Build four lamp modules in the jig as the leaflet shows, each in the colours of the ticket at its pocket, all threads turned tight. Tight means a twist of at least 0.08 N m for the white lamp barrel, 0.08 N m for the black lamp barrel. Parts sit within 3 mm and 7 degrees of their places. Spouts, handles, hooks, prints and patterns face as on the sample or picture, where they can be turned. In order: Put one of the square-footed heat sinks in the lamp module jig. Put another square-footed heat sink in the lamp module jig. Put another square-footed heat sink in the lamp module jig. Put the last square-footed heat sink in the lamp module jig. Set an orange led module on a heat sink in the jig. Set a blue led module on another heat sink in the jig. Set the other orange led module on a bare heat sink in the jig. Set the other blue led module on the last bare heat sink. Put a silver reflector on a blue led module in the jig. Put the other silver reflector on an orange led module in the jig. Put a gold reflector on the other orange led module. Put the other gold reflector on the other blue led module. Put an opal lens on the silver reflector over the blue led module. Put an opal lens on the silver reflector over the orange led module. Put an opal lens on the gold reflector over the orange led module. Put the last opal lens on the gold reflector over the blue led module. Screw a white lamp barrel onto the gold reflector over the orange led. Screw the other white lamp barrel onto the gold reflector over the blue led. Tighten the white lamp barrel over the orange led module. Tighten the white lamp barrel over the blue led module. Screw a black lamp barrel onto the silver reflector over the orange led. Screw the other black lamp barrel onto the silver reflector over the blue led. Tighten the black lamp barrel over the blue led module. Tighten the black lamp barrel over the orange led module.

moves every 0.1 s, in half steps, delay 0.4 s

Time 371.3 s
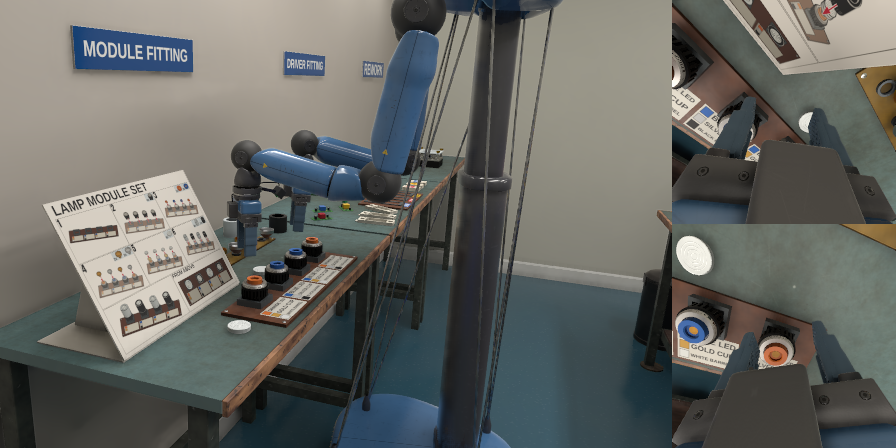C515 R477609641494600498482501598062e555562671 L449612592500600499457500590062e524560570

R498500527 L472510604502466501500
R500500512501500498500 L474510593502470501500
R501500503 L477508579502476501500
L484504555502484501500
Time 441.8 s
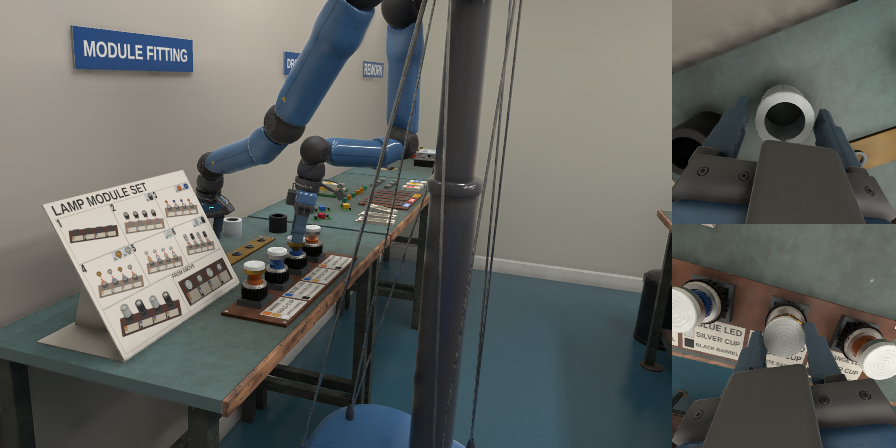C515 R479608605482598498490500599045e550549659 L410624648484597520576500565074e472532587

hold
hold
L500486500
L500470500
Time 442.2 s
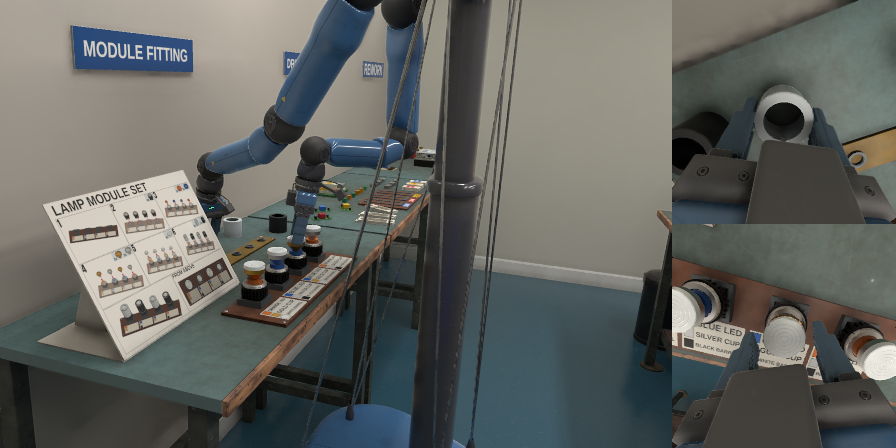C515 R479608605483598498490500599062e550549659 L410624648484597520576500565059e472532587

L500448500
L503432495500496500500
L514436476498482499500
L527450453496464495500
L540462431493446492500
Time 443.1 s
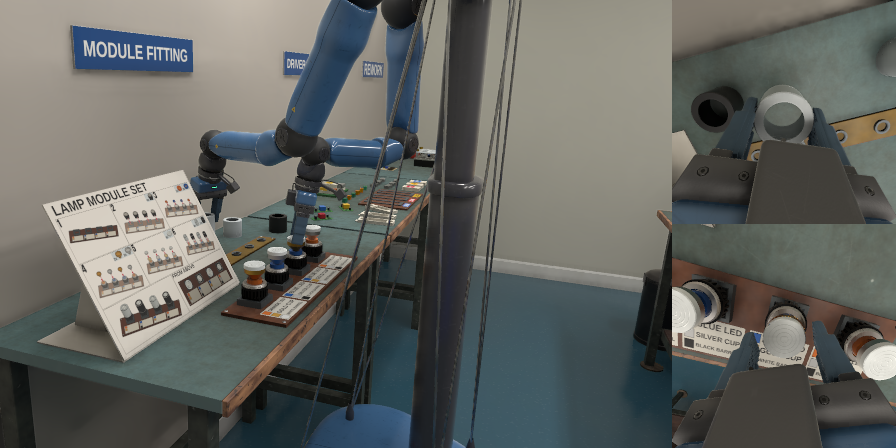C515 R479608605483598498490500599062e550549659 L413607641482597515562500578058e483541577

R500470504501510498500 L558480411498424483500
R490464517501518498500 L558482411500424484500
R476464537499528497512 L557482410502424485500
R459480562500538496500 L552484410503424488500
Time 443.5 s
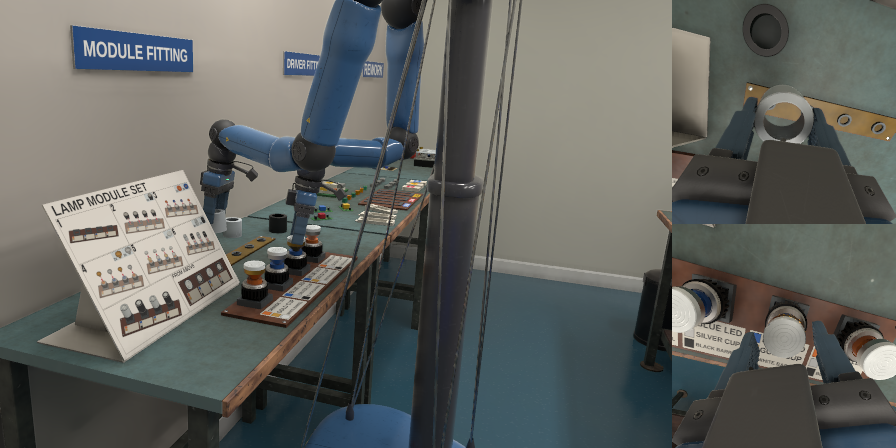C515 R479608605483598498490500599062e550549659 L425601621489599502513499599058e493546566

R447500583500546496500 L549486408502424492500
R442510591500552496500 L544488405498422499500
R441514593499556495500 L537490404493420505500
R440516595499556495500 L533494399486420508500
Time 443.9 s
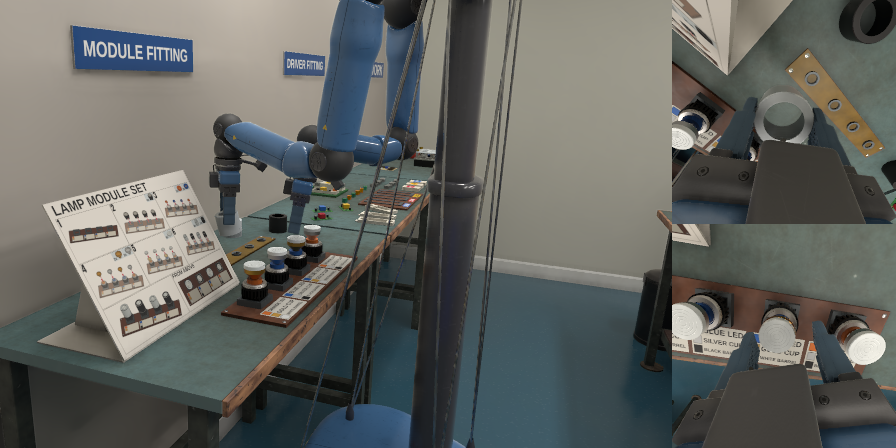C515 R476600611485599500507501600062e549549657 L438597602500600501457499590058e505549555

R439516594499556497500 L534498397482420508500
R440516592499556497500 L536502398476420505500
R440516592498556496500 L541502401475422504500
R439516594498554496500 L541502413477430500500
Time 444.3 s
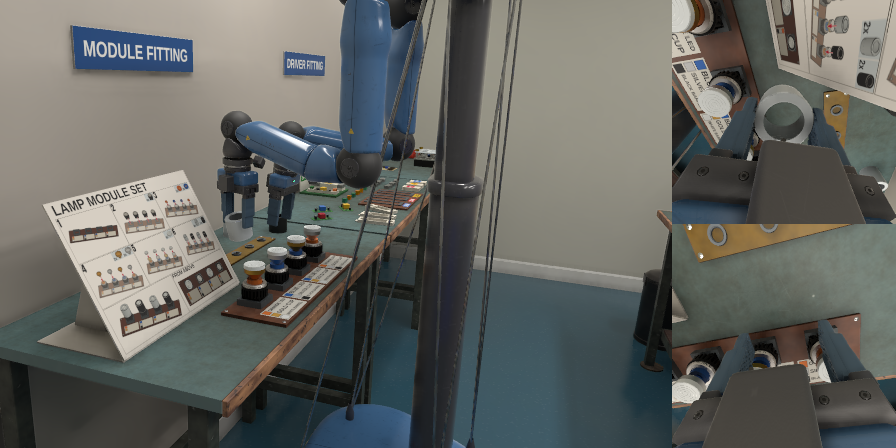C515 R463603631490599504545501589074e543549654 L447594581499600499414500551058e520549547

R438516591497554498500 L536504431482442499500
R438516591497556498500 L525504452488460497500
R440516592497556498500 L515504470492476498500
R438514591496554500500 L505502487
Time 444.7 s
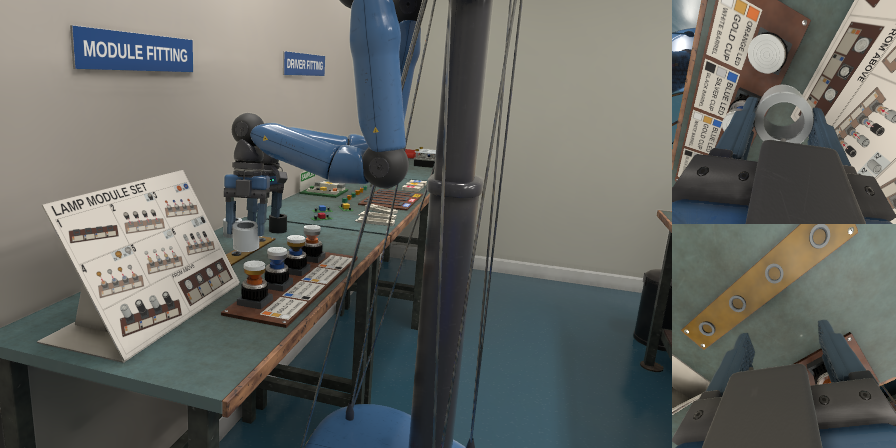C515 R450606651496600505578500563074e531548653 L455594559501598483400500494058e531547545

R439514589496550500500 L502500497498498499500
R446512582497542501500
R454510568499532502500
R468506546500522500500
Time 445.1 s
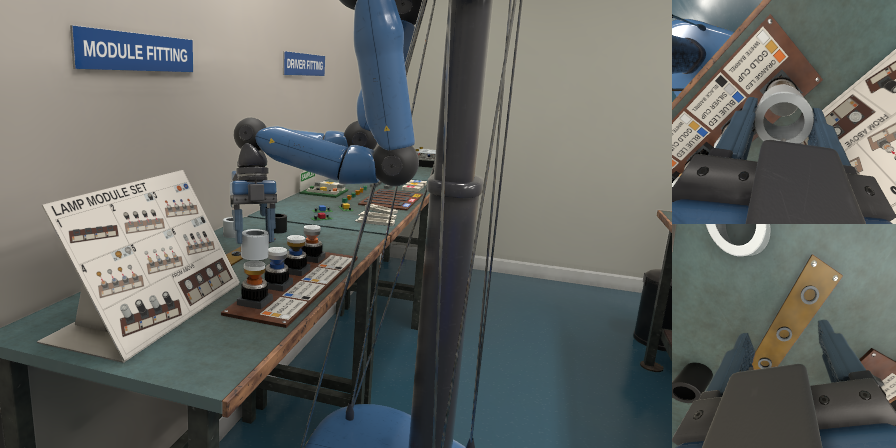C515 R437610671500600503597500525074e514544659 L460595550508597476405500467058e533546546

R482502527500512500500
R491502511
R498500503499502502500
hold
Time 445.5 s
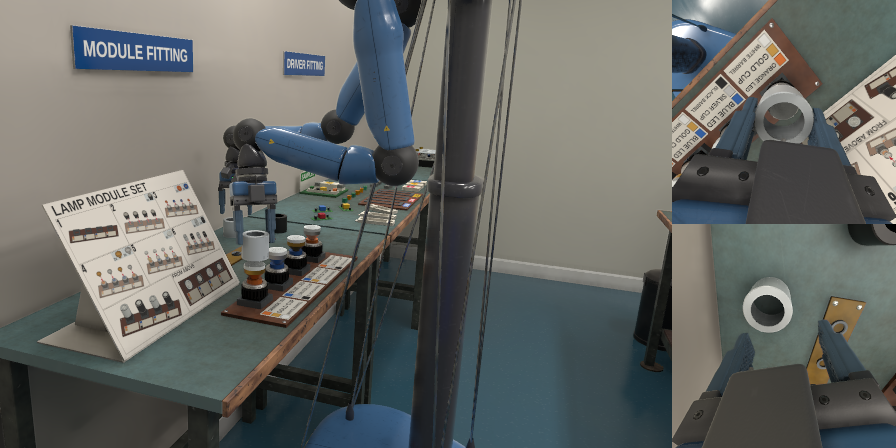C515 R426613688500600500600500496074e500537667 L460595550508597476406500467058e533547546

hold
L499514502
R500502500 L499528502
R500514500 L497536501
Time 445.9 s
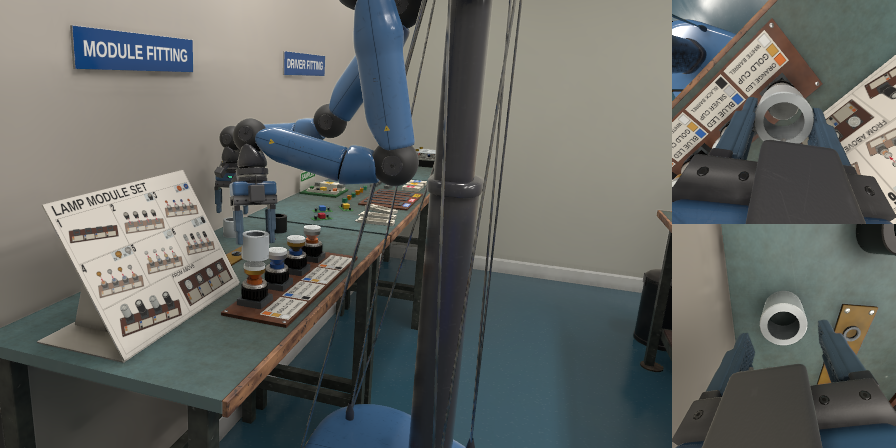C515 R424613690500600499600500492074e499536668 L460595550508597476405500467058e533547546

R497526501 L498540499
R497534501 L500542500
R499536502 L502540501
R500530500 L502532501
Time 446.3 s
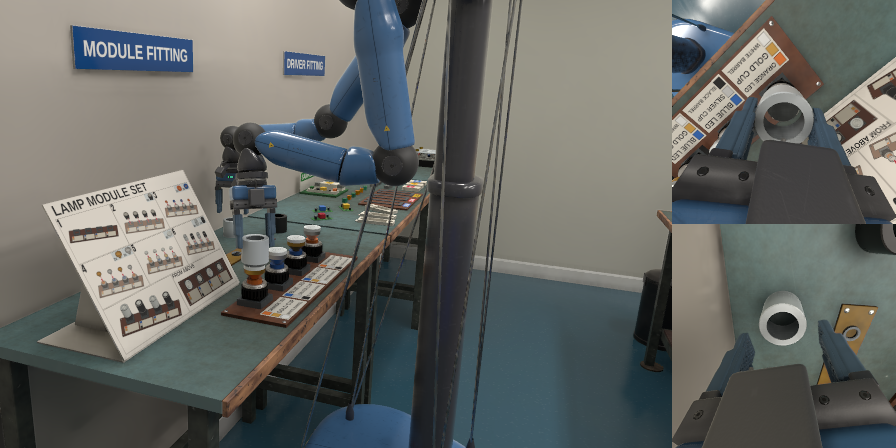C515 R424614690500600499600500492074e498536668 L460599550509597476406500467058e533547546

R500522500 L500524500
R500514500 L500514500
R500508500 L500508500
hold
